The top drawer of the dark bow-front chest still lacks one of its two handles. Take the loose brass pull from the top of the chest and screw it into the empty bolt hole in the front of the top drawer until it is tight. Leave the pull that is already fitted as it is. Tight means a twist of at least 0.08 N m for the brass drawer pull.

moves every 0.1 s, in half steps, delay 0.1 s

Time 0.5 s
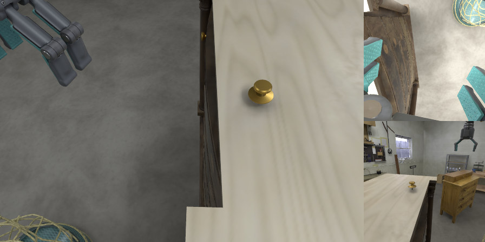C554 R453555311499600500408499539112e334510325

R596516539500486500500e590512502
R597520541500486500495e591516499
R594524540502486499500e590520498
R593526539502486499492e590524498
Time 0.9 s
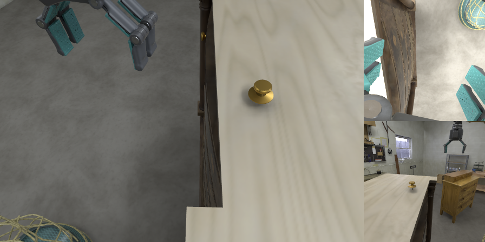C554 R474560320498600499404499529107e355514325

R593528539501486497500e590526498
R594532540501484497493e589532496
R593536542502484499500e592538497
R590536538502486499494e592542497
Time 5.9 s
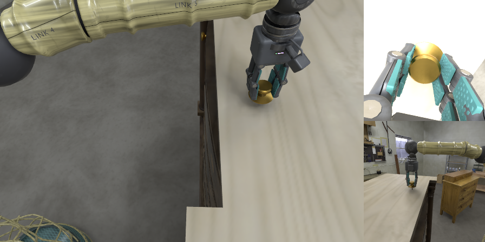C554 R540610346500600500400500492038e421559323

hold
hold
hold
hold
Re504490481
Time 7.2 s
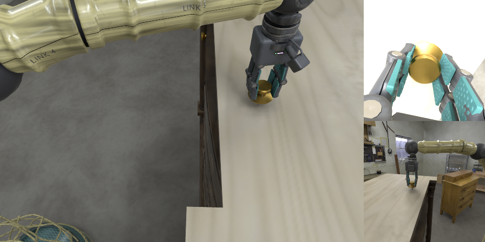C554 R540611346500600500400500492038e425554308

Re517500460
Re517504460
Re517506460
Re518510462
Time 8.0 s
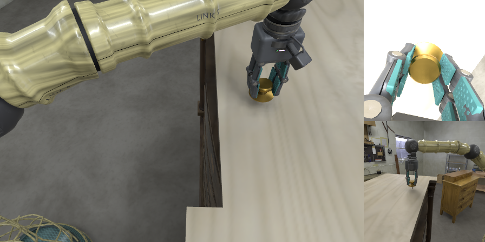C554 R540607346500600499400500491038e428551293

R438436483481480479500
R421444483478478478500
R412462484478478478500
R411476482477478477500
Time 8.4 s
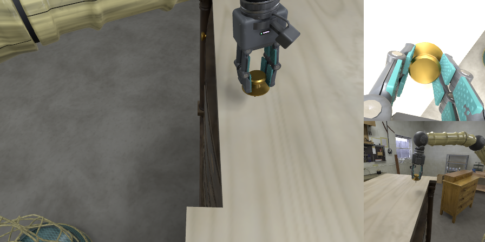C554 R529596341516598488404513475038e408528287

R412494480477478477500
R416508479478478478500
R427524477479480480500
R440538475479480480500
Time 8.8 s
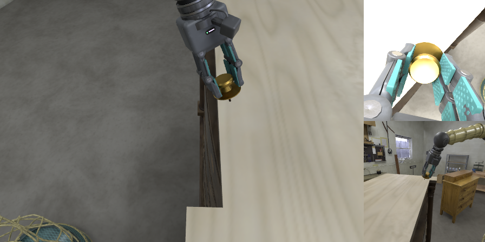C554 R510595336537590477414524456038e387513284

R453550473478478481500
R464562471479478483500e442478529
R469570472481480482500e439482546
R461564481481480479500e431490573
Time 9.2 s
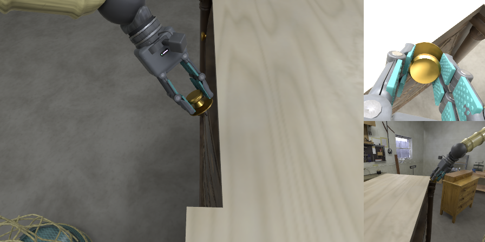C554 R498607331555578471427528438038e373508291

R451556492480478477500e425500603
R452558496477478477500e426518634
R460556498478480478500e440534641
R473558496482482481500e456546633
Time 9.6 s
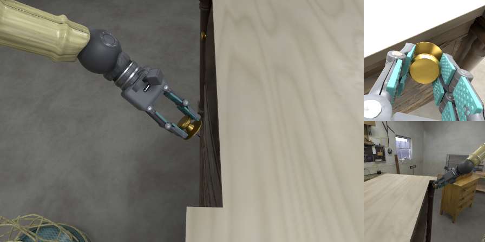C554 R490621327572563470443528423038e356511318

R489560491484484484500e459562640
R496558486487486487500e461572632
R489548495487488487500e479558591
R480540499486488486500e514526532
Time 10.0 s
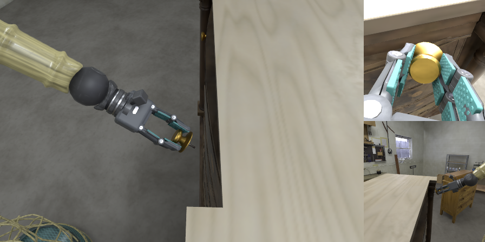C554 R488632326581552473455525414038e350521340

R483548497484486484500e550508493
R493566493482480481500e578512487
R499580496481478479500e587534504
R497580502480476477500e584556528
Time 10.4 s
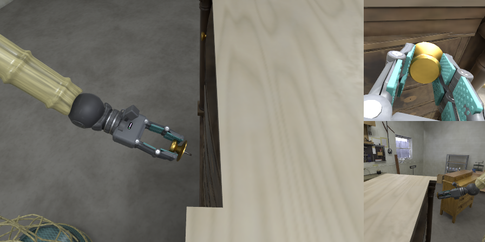C554 R484644325590538477469519407038e359526344

R491576504480476477500
R491574501480478477500
R496576498480478477500
R502580499478478478500
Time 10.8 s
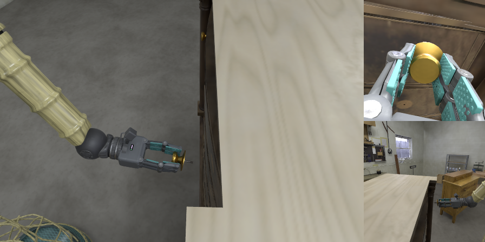C554 R483661325598520490488508401038e376543353

R503574501479480480500
R500564500482482481500
R498550501487486484500
R500540500492490491500
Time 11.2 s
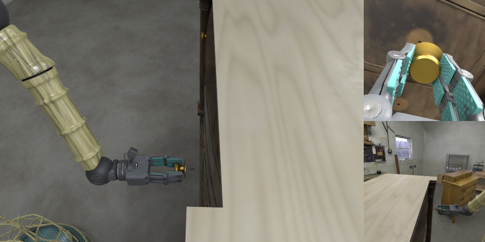C554 R484678325600504504504493400038e387570367

R500526500
R500510500
hold
R497498499
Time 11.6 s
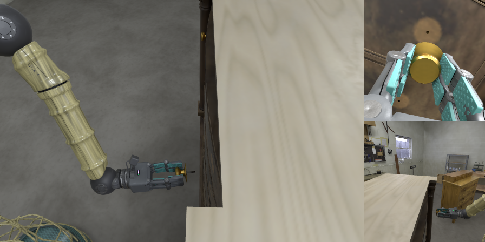C554 R484684325600500508508490401038e390580371

hold
hold
hold
R501500502
hold
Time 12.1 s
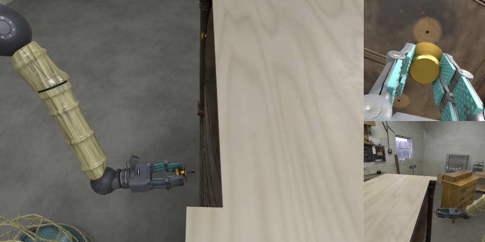C554 R484684325600500508508490401038e390580371

hold
R500496500
R504484502
R512472507499500498500
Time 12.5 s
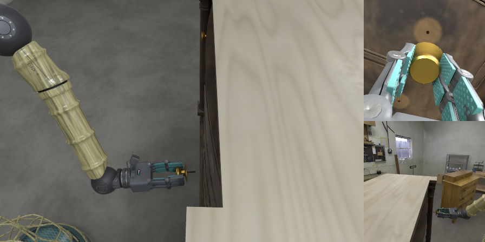C554 R485683326600500508508490401038e390579370

R520466508
R526466509
R530476509e508480483
R531486506e511492488
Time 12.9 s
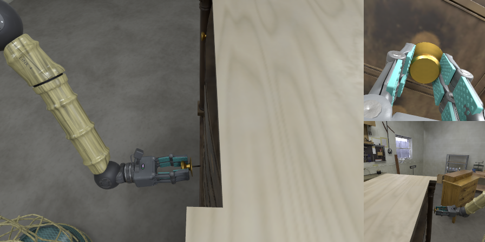C554 R489677327600500508508489401038e388575369

R526494502500498500500e510500493
R516498502
R506498501
R500498500
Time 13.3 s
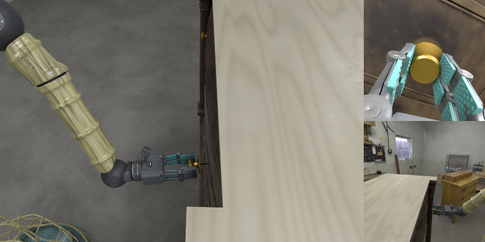C554 R494676328600500509509489401038e390574367

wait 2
R500500500
R503500501
R507500500
R510498501
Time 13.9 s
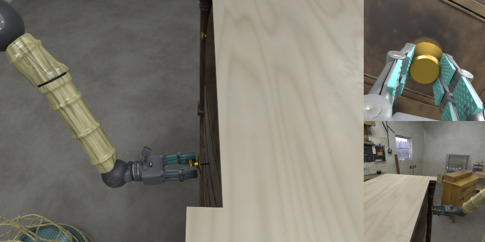C554 R495676328600500509509489401038e391574367

R510498501
R510498501
R510498501
R508498502
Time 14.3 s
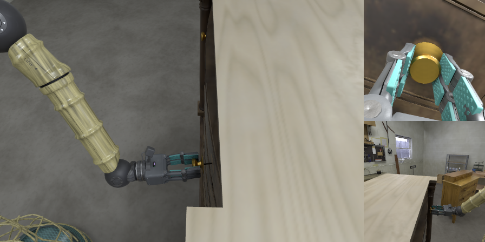C554 R498676328600500509509489401038e392574366

R508498502
R510498501
R510498501
R510498501
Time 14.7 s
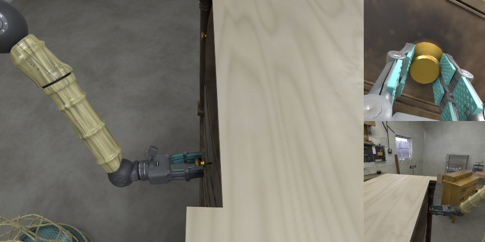C554 R500676329600500509509489401038e393575366

R510498501
R510498501
R510498501
R510498501
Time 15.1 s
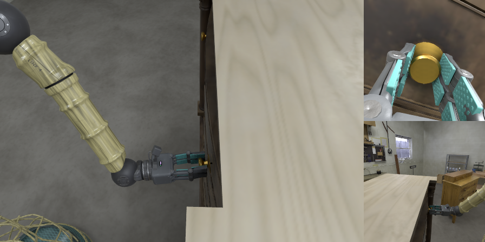C554 R503676328600500509509489401038e394575365

R497500502
hold
hold
hold
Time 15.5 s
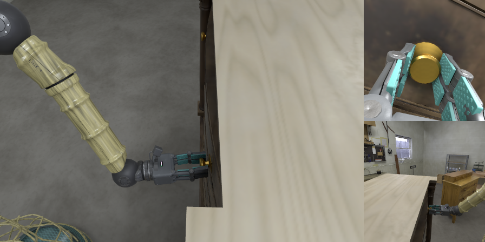C554 R503676328600500509509489401038e394575366

hold
hold
R498500501523500502500
R498500501551500504500
R500500500578500505500
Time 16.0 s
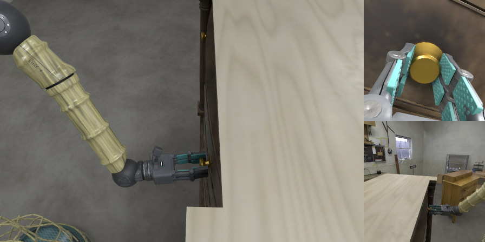C554 R503676328600500509509496400038e396574363

R500502500597500508500
R499502498606500511500e591442355
R499502498605498509500
R499502498585498508500
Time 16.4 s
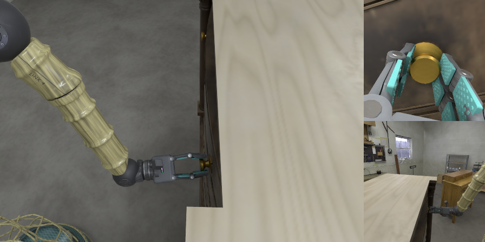C554 R503676329600499508507569428038e417559331

R499502498562498507500
R500504500534500504500
hold
hold
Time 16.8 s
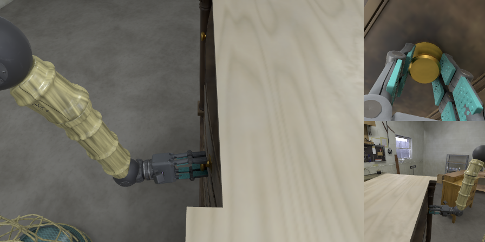C554 R503676329600499508504591459038e423558319

R500502500503500501519
R499500498
R499498498480500499500e488500522
R498498501452500496500
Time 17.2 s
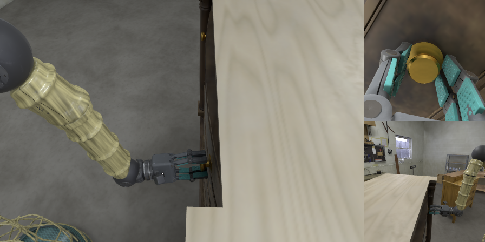C554 R503676329600499508504592461057e423558318

R497498502423500493500
R495498503402502491500
R495498503392502490500e412550643
R498500501391502491500
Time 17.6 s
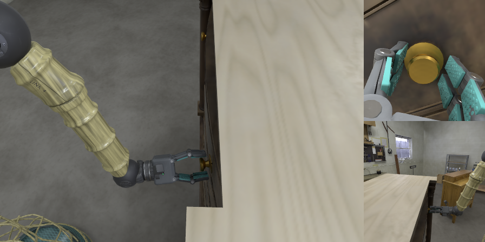C554 R503676329600499509508559419057e411562341

R499500498392502490500
R498500501392502490500
R497500502390504490500e410600606
R497500499390504490500
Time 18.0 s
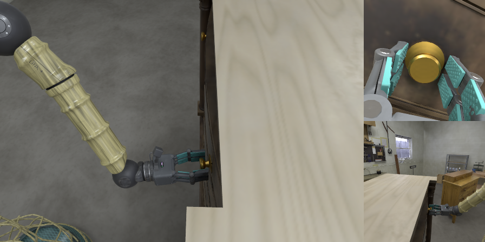C554 R503676328600500510509470405057e387584374

R499500498392504490500
R499500498392502490500
R498500501390502490500
R497500499390502490492
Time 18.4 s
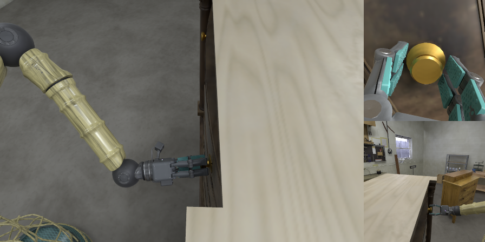C554 R503677328600500509505414450057e373604386

R497500499391502488500
R497500499397502490479
R497500499415502492500e457592507
R499504498442502493500
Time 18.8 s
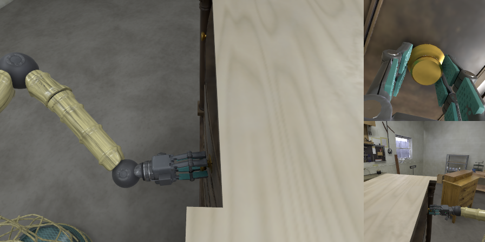C554 R503676328600500509497404529040e358633393

R499506498489502498500
R500506500537500504500
R500506500575498508500
R500506500598500509500
